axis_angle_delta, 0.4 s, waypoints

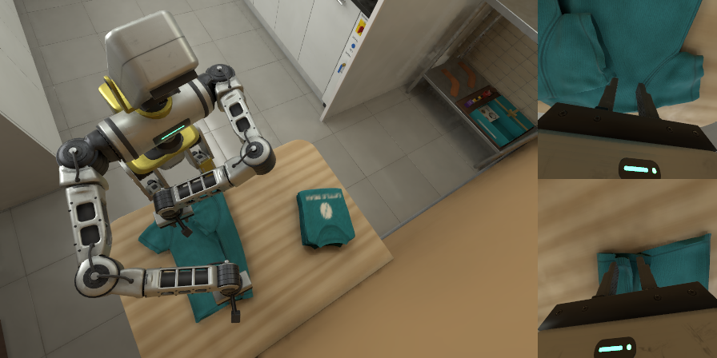R 558 -138 833, 22 -5 -97, -28 -96 -1, 32. L 245 -129 835, 0 0 -100, -28 -96 0, 32. Base. Camera 555 -146 1768, -22 36 -91, 67 73 12

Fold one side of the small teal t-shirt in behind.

right position: 0.0 0.0 2.4
left position: -0.1 -0.1 2.4
base: 0.0 0.0 0.0
